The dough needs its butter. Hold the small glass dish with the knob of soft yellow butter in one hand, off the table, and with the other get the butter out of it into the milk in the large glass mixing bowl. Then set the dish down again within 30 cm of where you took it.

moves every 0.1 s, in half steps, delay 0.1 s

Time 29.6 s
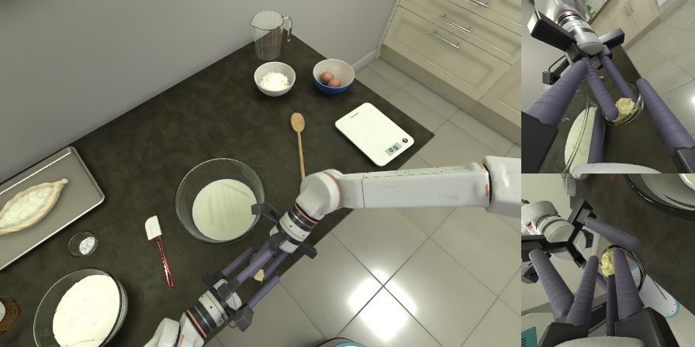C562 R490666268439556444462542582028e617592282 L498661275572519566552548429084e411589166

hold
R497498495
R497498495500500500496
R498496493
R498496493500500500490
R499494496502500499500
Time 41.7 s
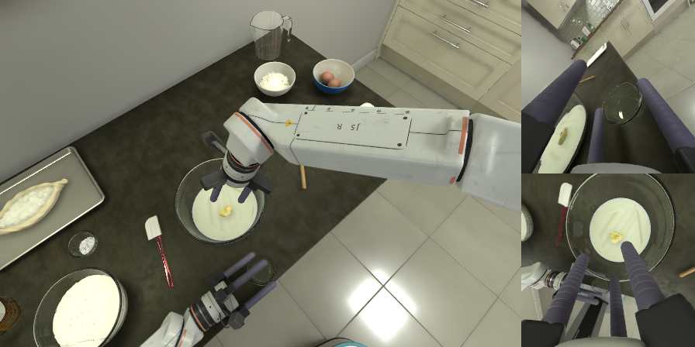C562 R475647311469595499494499600058e579558268 L497677274579508560549550429098e414601175

R502498499
hold
L499496496
L485490486
L467482474
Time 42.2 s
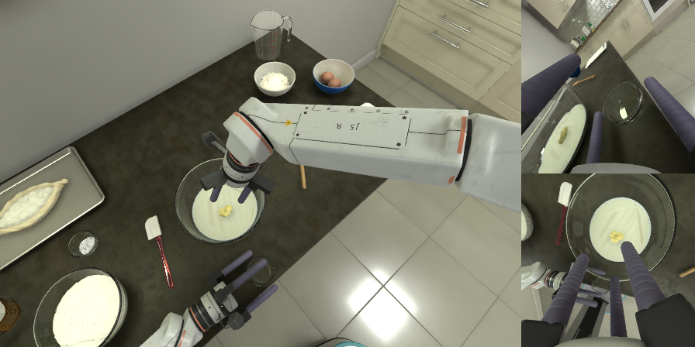C562 R475647311469595499494499600058e579558268 L496677273579509560549550429108e414601175

L452462460
L445442454e482454438
L456436463
L469444474
L487470487
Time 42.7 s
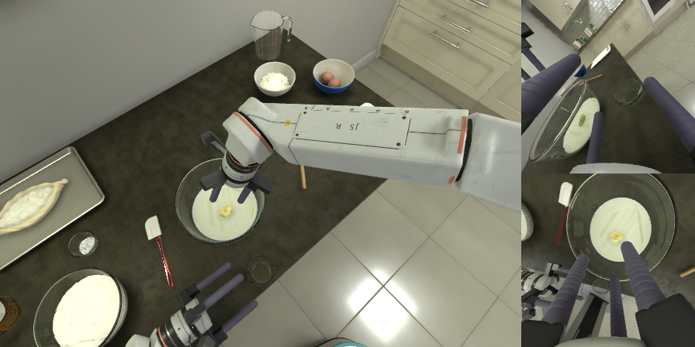C562 R475647310469595499494499600058e579558268 L484665264579509561549550429108e410591160

L499490496
hold
R502498499
hold
L502496499
hold
